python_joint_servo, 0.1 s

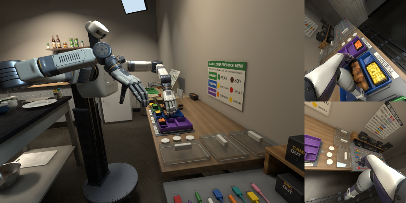R joints 63 97 -49 126 -104 71 -136, 440 -420 231, 0 0 -100, 98 -18 0, 96, tips 15 -12 123, 21 106 124, 4 106 125, -13 107 122, -28 104 102. L joints 86 28 -102 98 84 -40 2, 514 -30 51, -2 -1 -100, -34 94 -1, 96, tips 15 17 121, 22 -110 121, 3 -110 122, -13 -116 117, -28 -112 97. Torso joints 687. Base. Camera 667 -1004 400, -24 93 -27, 97 23 -7
right.servo_j([1.096, 1.686, -0.858, 2.200, -1.820, 1.245, -2.378])
right.gripper.move(0.096)
right.move_thumb(0.015, -0.012, 0.123)
right.move_index(0.021, 0.106, 0.124)
right.move_middle(0.004, 0.106, 0.125)
right.move_ring(-0.013, 0.107, 0.122)
right.move_little(-0.028, 0.104, 0.102)
left.servo_j([1.493, 0.481, -1.776, 1.711, 1.468, -0.690, 0.033])
left.gripper.move(0.096)
left.move_thumb(0.015, 0.017, 0.121)
left.move_index(0.022, -0.110, 0.121)
left.move_middle(0.003, -0.110, 0.122)
left.move_ring(-0.013, -0.116, 0.117)
left.move_little(-0.028, -0.112, 0.097)
torso.move(0.687)
base.move(0.000, 0.000, 0.000)

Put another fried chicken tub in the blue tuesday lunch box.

left.servo_j([1.497, 0.485, -1.771, 1.717, 1.471, -0.694, 0.034])
left.move_thumb(0.015, 0.021, 0.118)
left.move_index(0.022, -0.114, 0.119)
left.move_middle(0.003, -0.113, 0.119)
left.move_ring(-0.013, -0.119, 0.114)
left.move_little(-0.028, -0.116, 0.094)
